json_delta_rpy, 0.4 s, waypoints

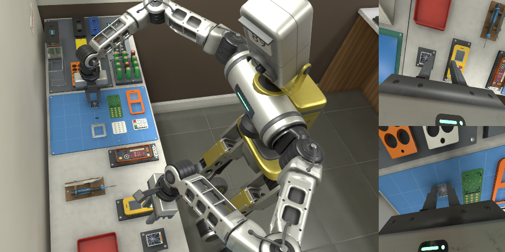R 498 -363 19, 0 0 -100, -100 9 0, 24. L 438 164 94, 34 -3 -94, -8 -100 0, 40. Base. Camera 572 534 1006, -30 -54 -78, -93 34 12

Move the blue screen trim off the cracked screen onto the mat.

{"right": {"position": {"x": 0.0, "y": 0.0, "z": -3.5}, "rotation": {"roll": 0.2, "pitch": 0.2, "yaw": 0.4}, "grip": 0.20}, "left": {"position": {"x": -0.5, "y": -0.5, "z": -0.1}, "rotation": {"roll": 0.2, "pitch": 0.0, "yaw": 0.1}}}
